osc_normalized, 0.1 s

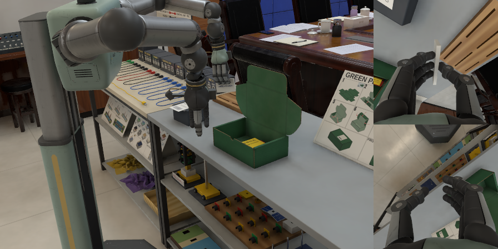R 417 -215 212, 0 18 -98, 0 98 18, 28, tips 0 -24 145, 23 23 146, 0 22 147, -23 22 146. L 510 423 168, 13 -2 -99, 39 92 3, 4, tips 0 12 144, 23 -10 147, 0 -10 146, -23 -10 146. Base. Camera 484 -1455 738, -8 92 -38, 100 6 -7

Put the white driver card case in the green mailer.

[0.000, 0.000, 0.000, 0.000, 0.000, 0.000, 0.56, 0.000, 0.000, 0.000, 0.000, 0.000, 0.000, 0.000, 0.000, 0.000, 0.000, 0.000, 0.000, -0.036, -0.128, 0.005, -0.061, 0.024, 0.093, 1.00, 0.000, 0.000, 0.000, 0.000, 0.000, 0.000, 0.000, 0.000, 0.000, 0.000, 0.000, 0.000, 0.000, 0.000, 0.000]
